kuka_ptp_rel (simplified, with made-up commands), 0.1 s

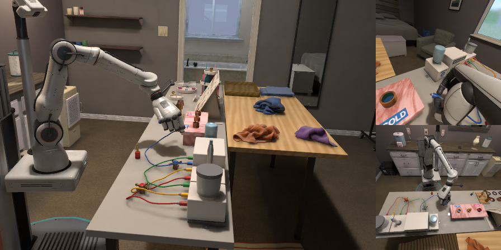R joints -22 9 109 -65 61 107, 656 103 94, 33 15 -93, 39 -92 -1, 0, tips 25 50 155, 26 79 157, 9 64 89, -14 61 80, -31 59 72. Torso joints 350. Base. Camera 547 -1403 672, 9 94 -34, 100 -8 4

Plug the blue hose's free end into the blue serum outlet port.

PTP_REL {A1 0.80, A2 1.74, A3 -1.79, A4 -0.62, A5 2.86, A6 1.27}
